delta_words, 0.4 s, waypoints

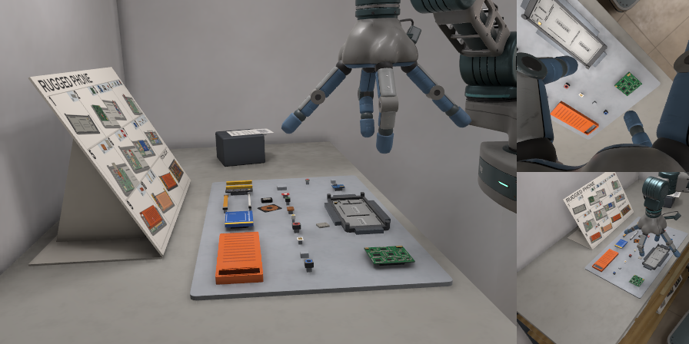R 164 123 698, 0 100 1, -2 1 -100, 93, tips 0 -54 157, 124 0 138, 0 58 158, -124 0 138. Camera 286, -1 24 97, 100 4 0

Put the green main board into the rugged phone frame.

R down 61 near 53 ccw 2 close 36t500520500i500500499m500481500r500500500
